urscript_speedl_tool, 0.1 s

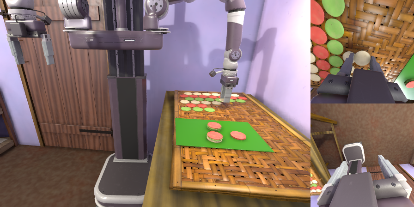R -411 75 584, 0 100 0, -100 0 2, 94. L 370 293 829, -1 100 0, -9 0 -100, 50. Base. Camera 377, 0 37 93, 100 -1 0

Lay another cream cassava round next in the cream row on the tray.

speedl(in_tool([0.000, 0.000, 0.000, 0.00, 0.00, 0.00]), a=5) # right
rq_move(0) # right
speedl(in_tool([0.085, -0.104, 0.065, 0.00, 0.00, 0.00]), a=5) # left
rq_move(120) # left
set_base([0.000, 0.000, 0.00])
